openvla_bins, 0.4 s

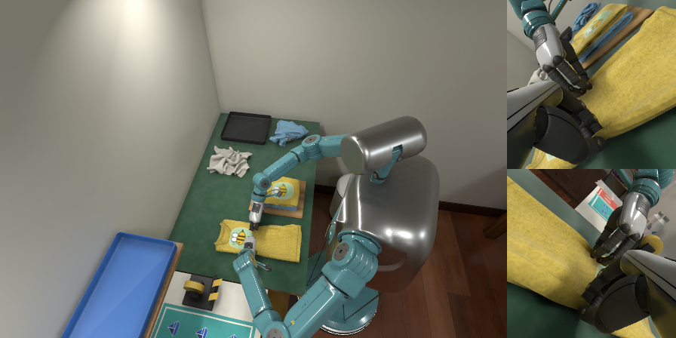R 17 264 1296, 1 69 73, -36 68 -64, 2, tips 16 41 122, 21 57 124, 4 58 124. L -6 361 1220, 5 54 84, 0 84 -54, 2, tips 15 -40 123, 21 -56 124, 4 -59 124. Base. Camera 1195, -5 -62 -78

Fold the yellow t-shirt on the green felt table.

128 130 127 128 128 128 0 130 144 119 128 117 123 129 122 125 128 126 129 128 128 128 0 130 116 121 127 137 123 129 133 125 128 128 128
